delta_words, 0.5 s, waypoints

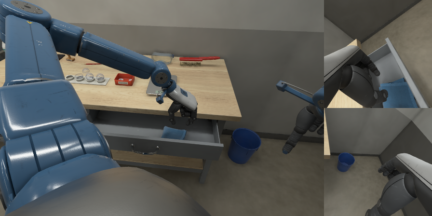R 457 460 374, 0 100 0, 79 0 62, 136, tips 21 -16 175, 30 148 177, 6 149 178, -18 150 173, -40 147 146. L 91 613 586, -9 100 2, -100 -9 1, 29, tips 21 -32 176, 21 -102 178, 9 -61 105, -14 -57 94, -30 -56 85. Camera 1498, 0 67 75, 100 0 0

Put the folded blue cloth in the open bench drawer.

R right 1 down 1 L left 40 down 50 tipaway 2 ccw 2 tipright 5 close 1t499500500i499501500m500500501r500500500l500500500
